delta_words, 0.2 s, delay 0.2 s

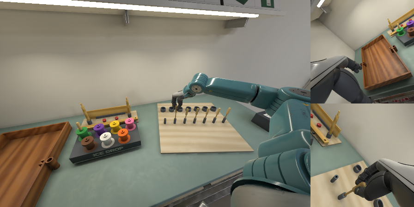R 131 367 514, 0 100 0, -42 0 91, 5, tips 16 38 124, 24 57 126, 6 59 125. L -485 186 -104, 0 100 0, 62 0 -79, 96, tips 15 12 123, 21 -106 124, 4 -106 125. Base. Head -38 33. Camera 501, 0 54 84, 100 0 0

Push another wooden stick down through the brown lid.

R left 16 up 60 near 8 tipaway 0 close 5t501507498i499496498m500497498 L right 0
